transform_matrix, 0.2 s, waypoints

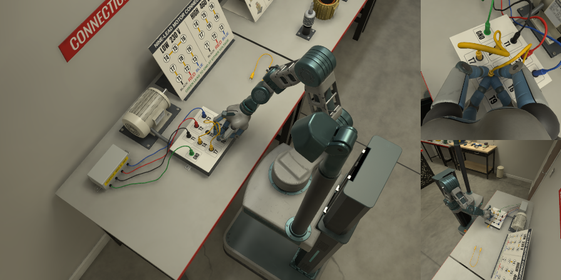R 376 -18 75, 37 52 -77, 37 -84 -39, 8, tips 0 -18 156, 18 0 157, 0 9 153, -10 0 153. Base. Camera -76 613 1539, 29 -36 -89, -83 -55 -5
matrix: 0.852 0.372 0.367 0.376 0.142 -0.841 0.523 -0.018 0.503 -0.393 -0.770 0.075; gripper: 0.008; thumb: 0.000 -0.018 0.156; index: 0.018 0.000 0.157; middle: 0.000 0.009 0.153; ring: -0.010 0.000 0.153
base: 0.000 0.000 0.000

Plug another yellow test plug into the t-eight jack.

matrix: 0.855 0.366 0.366 0.375 0.134 -0.839 0.527 -0.019 0.500 -0.402 -0.767 0.072; gripper: 0.000; thumb: 0.000 -0.005 0.149; index: -0.004 -0.001 0.144; middle: 0.000 -0.003 0.145; ring: 0.003 0.000 0.145
